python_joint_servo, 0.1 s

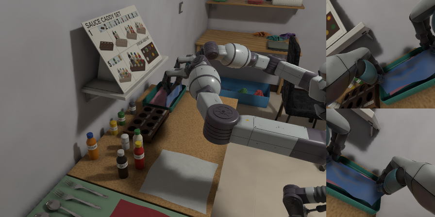R joints 116 59 -65 96 -127 60 -140, 927 -366 133, 32 0 -95, 95 0 32, 0, tips 21 42 155, 30 60 154, 6 59 153. L joints 130 9 -85 81 39 -79 75, 928 -176 129, 32 0 -95, -95 0 -32, 0, tips 20 -44 155, 28 -62 155, 6 -59 153. Torso joints 261. Base. Camera 525 982 768, 30 -79 -53, -94 -35 0
right.servo_j([2.022, 1.022, -1.134, 1.667, -2.225, 1.051, -2.448])
right.gripper.move(0.000)
right.move_thumb(0.021, 0.042, 0.155)
right.move_index(0.030, 0.060, 0.154)
right.move_middle(0.006, 0.059, 0.153)
left.servo_j([2.275, 0.160, -1.491, 1.418, 0.683, -1.379, 1.314])
left.gripper.move(0.000)
left.move_thumb(0.020, -0.044, 0.155)
left.move_index(0.028, -0.062, 0.155)
left.move_middle(0.006, -0.059, 0.153)
torso.move(0.261)
base.move(0.000, 0.000, 0.000)

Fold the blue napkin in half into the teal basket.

right.servo_j([2.016, 1.007, -1.142, 1.643, -2.221, 1.052, -2.462])
right.move_thumb(0.025, 0.079, 0.140)
right.move_index(0.028, 0.042, 0.145)
right.move_middle(0.007, 0.052, 0.150)
left.servo_j([2.255, 0.155, -1.487, 1.396, 0.688, -1.363, 1.306])
left.move_thumb(0.025, -0.081, 0.140)
left.move_index(0.029, -0.042, 0.146)
left.move_middle(0.007, -0.051, 0.150)
